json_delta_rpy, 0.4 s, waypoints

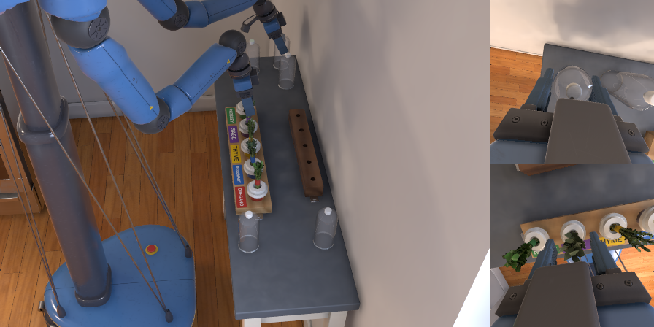R 450 105 991, 21 0 -98, 0 -100 0, 54. L 602 480 943, 41 0 -91, 0 -100 0, 58. Base. Camera 309 -1296 2147, 7 71 -71, 100 -9 0

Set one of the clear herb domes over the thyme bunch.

{"right": {"position": {"x": 4.4, "y": -11.4, "z": 41.0}, "rotation": {"roll": 0.1, "pitch": -0.1, "yaw": 0.0}, "grip": 0.78}, "left": {"position": {"x": -35.0, "y": -44.0, "z": 60.1}, "rotation": {"roll": 0.0, "pitch": -0.1, "yaw": 0.0}, "grip": 0.55}, "base": {"forward": -0.1, "left": 0.0, "turn_left": 0.0}}
